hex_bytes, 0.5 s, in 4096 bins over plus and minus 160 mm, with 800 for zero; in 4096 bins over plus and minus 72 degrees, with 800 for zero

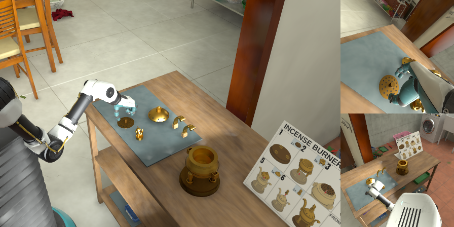R -157 1032 1216, 0 100 0, 75 0 66, 54, tips 15 13 124, 23 82 125, 7 82 125, -10 41 66, -21 39 60. Base. Camera 1088, 3 64 77, 100 -5 0

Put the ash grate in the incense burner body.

7F87FF90A800800800AD580185E8028007828018007838028008008007FD7F3800800800800
